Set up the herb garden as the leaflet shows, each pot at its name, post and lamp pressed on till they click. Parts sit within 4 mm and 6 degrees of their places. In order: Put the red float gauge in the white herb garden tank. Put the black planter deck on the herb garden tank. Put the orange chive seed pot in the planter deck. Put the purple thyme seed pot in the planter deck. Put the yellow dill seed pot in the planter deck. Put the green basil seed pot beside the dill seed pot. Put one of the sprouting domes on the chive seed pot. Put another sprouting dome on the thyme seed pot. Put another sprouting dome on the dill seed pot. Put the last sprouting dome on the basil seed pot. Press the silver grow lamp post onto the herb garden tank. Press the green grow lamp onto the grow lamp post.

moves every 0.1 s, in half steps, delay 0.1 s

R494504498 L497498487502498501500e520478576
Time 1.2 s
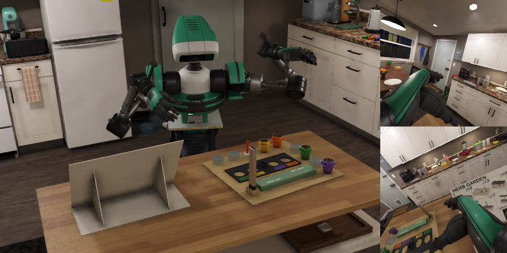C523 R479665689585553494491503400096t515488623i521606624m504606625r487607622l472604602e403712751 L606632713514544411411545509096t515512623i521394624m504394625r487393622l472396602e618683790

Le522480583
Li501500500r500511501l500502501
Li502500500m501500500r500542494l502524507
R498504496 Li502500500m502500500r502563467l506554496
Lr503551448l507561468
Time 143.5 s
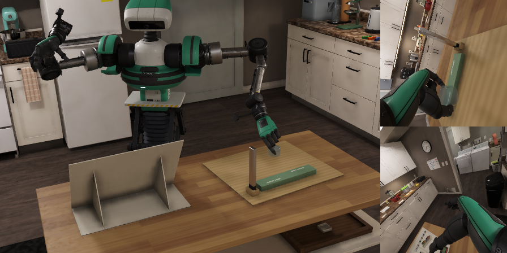C523 R365608675542553426412502452096t515488623i521606624m504606625r487607622l472604602e323644771 L573713687546588490515503599032t515487624i515425625m507455563r490457556l478458551e568633786

L384482480500544500500
L387484479502544501500
L387484479502542501500
L386484484502542501500
L386486491500542500500
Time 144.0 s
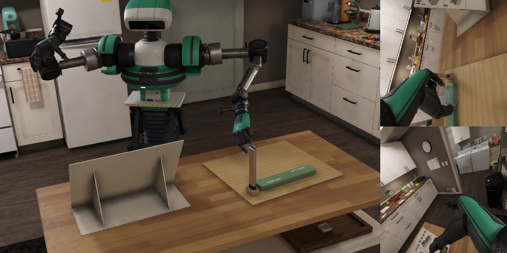C523 R365608675542553426412502452096t515488623i521606624m504606625r487607622l472604602e323644771 L546708682540588474550503587032t515487624i515425625m507455563r490457556l478458551e568635783

L388490501500542500500
L386494509502544501500
L385496516502544501500
L384496521502542501500
L384498524502542501500
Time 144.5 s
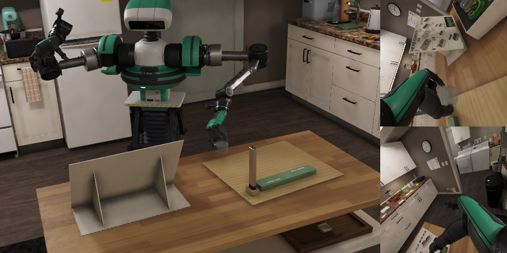C523 R365608675542553426412502452096t515488623i521606624m504606625r487607622l472604602e323644771 L518704685528588461578503563032t515487624i515425625m507455563r490457556l478458551e567639778

L384498524502544501500
L384498524500544500500
L384498524500544500500
L384498524502544501500
L386496522502544501500
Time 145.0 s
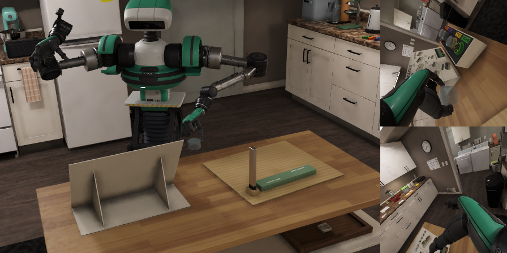C523 R365608675542553426412502452096t515488623i521606624m504606625r487607622l472604602e323644771 L490703691512588454595503530032t515487624i515425625m507455563r490457556l478458551e564649769

L386496522500544500500e491504480
L386496522501542498500e489506475
L393496520500542500500
L401500519502544501500
L412506515500538500500
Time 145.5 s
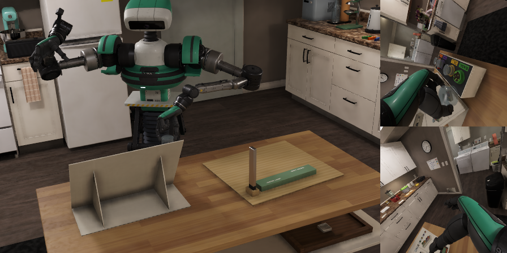C523 R365608675542553426412502452096t515488623i521606624m504606625r487607622l472604602e323644771 L463701696495588452600503493032t515487624i515425625m507455563r490457556l478458551e555659755

L422516513500528500500
L441532511500518500500t502488499
L466550506
L487552500
L494532498502500501500
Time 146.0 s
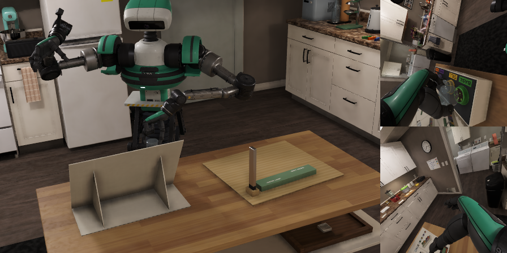C523 R365608675542553426412502452096t515488623i521606624m504606625r487607622l472604602e323644771 L451709699488588453598502479033t516488624i515425625m507455563r490457556l478458551e547666749

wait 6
L495504496
hold
hold
hold
L495514493501500496500
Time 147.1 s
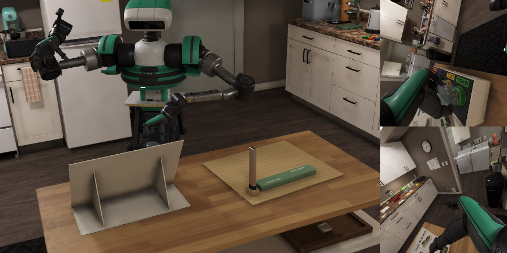C523 R365608675542553426412502452096t515488623i521606624m504606625r487607622l472604602e323644771 L451710699488588454598503479033t516488624i515425625m507455563r490457556l478458551e547667749

L495524491502502494500
L495530491
L495530493
L495526496
L497520497t499488499
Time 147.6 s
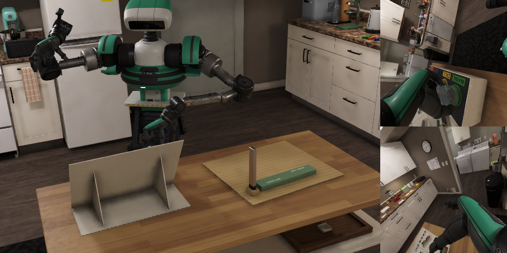C523 R365608675542553426412502452096t515488623i521606624m504606625r487607622l472604602e323644771 L450715698490589455598500479033t516488624i515425625m507455563r490457556l478458551e546669748

hold
hold
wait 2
Lt501494499i501506499
L497506497t501500500i500501500
Lt500501500i500499500
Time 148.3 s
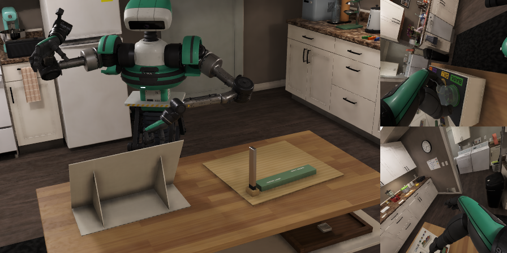C523 R365608675542553426412502452096t515488623i521606624m504606625r487607622l472604602e323644771 L451716698490589455598500479033t515488624i515425625m507455563r490457556l478458551e546669748

L495504496t500501500i500498500
Lt500502500i500498500
Lt500502500i500497500
Lt500506500i500491500m500501504r500502504l500501503
Lt500504500m500502507
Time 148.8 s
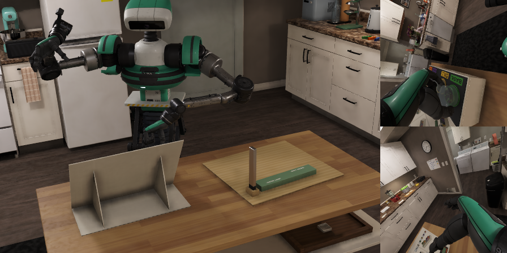C523 R365608675542553426412502452096t515488623i521606624m504606625r487607622l472604602e323644771 L451716698490589455598500479038t515491624i515421625m507455563r490457556l478459551e546669748

Lt500501500m500501509r500502507l501502506
Ll501501503
L497490497t500498500i500501500m500499505r500501506l501501505
L497468497t500494500i500506500m500499502r500500503
L506448492500498500500t500498500i500502500m500500502r500500502l500500503
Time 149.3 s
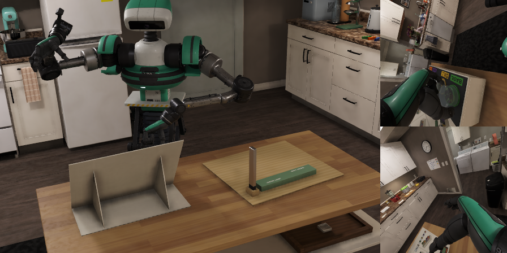C523 R365608675542553426412502452096t515488623i521606624m504606625r487607622l472604602e323644771 L451714698490588455598500479042t515493624i515414625m507457573r490460565l479461558e546668748

L522444482503494503500t500498500i500502500
L533454476506486505500r500500501
L534470474510474510500t500499500
L534484474511468515500
L540486471513464516500
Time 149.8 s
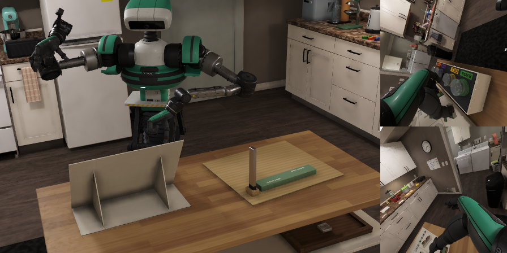C523 R365608675542553426412502452096t515488623i521606624m504606625r487607622l472604602e323644771 L458703694491590457599506492038t515489624i515417625m507457574r490460566l478461560e551662751

L548486467513464516500
L552484465511464515500
L552486465511466515500
L552486465513466516500
L552486465513466516500
